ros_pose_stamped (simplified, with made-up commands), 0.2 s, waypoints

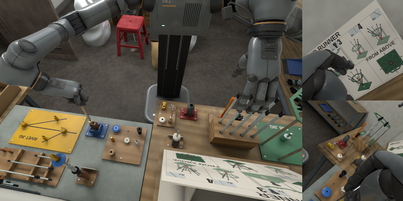R 546 -378 263, 0 6 -100, -13 99 6, 0, tips 17 38 123, 24 52 124, 6 55 124, -14 42 57. L 590 142 429, 0 0 -100, -100 0 0, 96, tips 17 13 122, 29 -106 123, 6 -107 125, -18 -107 121. Base. Camera 887 -69 778, -58 -6 -82, -8 100 -1
right_pose: {position: {x: 0.5463, y: -0.3782, z: 0.2631}, orientation: {x: 0.063, y: -0.998, z: -0.030, w: 0.000}}
right_gripper: {position: 0.0000}
right_thumb: {thumb_x: 0.0172, thumb_y: 0.0381, thumb_z: 0.1230}
right_index: {index_x: 0.0239, index_y: 0.0519, index_z: 0.1244}
right_middle: {middle_x: 0.0056, middle_y: 0.0553, middle_z: 0.1243}
right_ring: {ring_x: -0.0135, ring_y: 0.0424, ring_z: 0.0568}
left_pose: {position: {x: 0.5898, y: 0.1423, z: 0.4291}, orientation: {x: 0.707, y: -0.707, z: 0.000, w: 0.000}}
left_gripper: {position: 0.0960}
left_thumb: {thumb_x: 0.0169, thumb_y: 0.0127, thumb_z: 0.1220}
left_index: {index_x: 0.0291, index_y: -0.1060, index_z: 0.1235}
left_middle: {middle_x: 0.0056, middle_y: -0.1069, middle_z: 0.1246}
left_ring: {ring_x: -0.0180, ring_y: -0.1070, ring_z: 0.1210}
base: {forward: 0.0000, left: 0.0000, turn_left: 0.000}

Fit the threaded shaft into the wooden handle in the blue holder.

right_pose: {position: {x: 0.5425, y: -0.3805, z: 0.2591}, orientation: {x: 0.057, y: -0.998, z: -0.031, w: 0.000}}
right_gripper: {position: 0.0001}
right_thumb: {thumb_x: 0.0178, thumb_y: 0.0476, thumb_z: 0.1200}
right_index: {index_x: 0.0240, index_y: 0.0476, index_z: 0.1229}
right_middle: {middle_x: 0.0056, middle_y: 0.0495, middle_z: 0.1215}
right_ring: {ring_x: -0.0133, ring_y: 0.0417, ring_z: 0.0573}
left_pose: {position: {x: 0.5903, y: 0.1414, z: 0.4293}, orientation: {x: 0.707, y: -0.707, z: 0.000, w: 0.000}}
